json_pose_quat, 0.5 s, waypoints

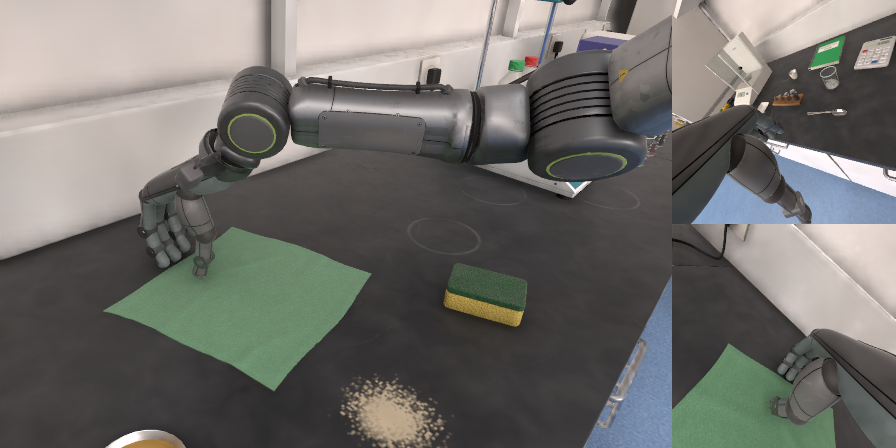R 585 -675 17, 0 0 -100, 85 -52 0, 37, tips 17 28 148, 25 83 149, 5 82 149, -15 82 145, -33 85 130. L 728 265 172, 0 0 -100, -100 0 0, 114, tips 18 13 147, 25 -124 148, 5 -124 149, -15 -125 145, -33 -123 122. Camera 438 -117 391, -8 -87 -49, -100 6 6
{"right": {"position": [0.585, -0.675, 0.017], "rotation": [0.002, -0.872, -0.489, 0.000], "gripper": 0.037, "thumb": [0.017, 0.028, 0.148], "index": [0.025, 0.083, 0.149], "middle": [0.005, 0.082, 0.149], "ring": [-0.015, 0.082, 0.145], "little": [-0.033, 0.085, 0.130]}, "left": {"position": [0.728, 0.265, 0.172], "rotation": [0.000, 0.707, -0.707, -0.001], "gripper": 0.114, "thumb": [0.018, 0.013, 0.147], "index": [0.025, -0.124, 0.148], "middle": [0.005, -0.124, 0.149], "ring": [-0.015, -0.125, 0.145], "little": [-0.033, -0.123, 0.122]}}

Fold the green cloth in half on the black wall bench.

{"right": {"position": [0.576, -0.671, 0.013], "rotation": [0.005, -0.873, -0.488, 0.003], "gripper": 0.022, "thumb": [0.018, 0.035, 0.148], "index": [0.025, 0.076, 0.149], "middle": [0.005, 0.072, 0.149], "ring": [-0.015, 0.073, 0.145], "little": [-0.033, 0.075, 0.130]}, "left": {"position": [0.729, 0.265, 0.172]}}
